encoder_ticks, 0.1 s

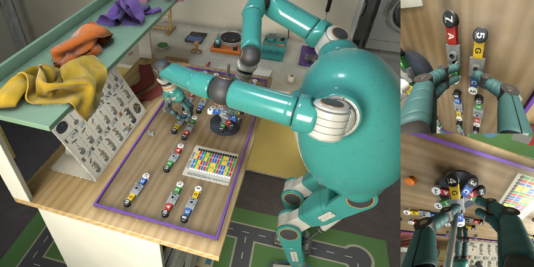R joints 128 46 -93 124 88 -69 -1, 394 -8 116, 22 7 -97, -29 96 0, 29, tips 0 -24 146, 12 22 147, -12 22 146. L joints 113 16 -97 26 -57 91 29, 589 11 45, -27 -8 -96, 96 -5 -27, 24, tips 0 19 144, 12 -22 146, -12 -22 146. Torso joints 418. Base. Camera 185 1049 930, 23 -72 -66, -95 -30 0
3504,2575,986,3462,3050,1259,2037,29,0,-24,146,12,22,147,-12,22,146,3331,2229,945,2348,1396,3083,2381,24,0,19,144,12,-22,146,-12,-22,146,418,0,0,2048

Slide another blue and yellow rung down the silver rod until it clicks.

3504,2575,986,3462,3050,1259,2038,29,0,-24,146,12,22,147,-12,21,146,3346,2259,947,2394,1394,3072,2397,32,0,27,147,12,-22,146,-12,-22,146,418,0,0,2048
